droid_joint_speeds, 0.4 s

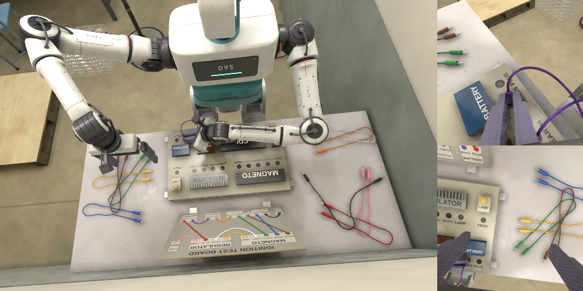R joints -17 128 23 113 -55 79 -147, 383 -333 260, 0 0 -100, 0 -100 0, 128. L joints 71 7 -99 107 80 -43 162, 224 -196 54, -28 -63 -72, -91 41 0, 10. Torso joints 337. Base. Camera 653 -1 1017, -37 -6 -93, 6 99 -9

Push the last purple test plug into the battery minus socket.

[0.00, 0.00, 0.00, 0.00, 0.00, 0.00, 0.00, 0.00, 0.00, 0.00, 0.00, 0.00, 0.00, 0.00, 0.00, 0.83, 0.000, 0.000, 0.000, 0.000]
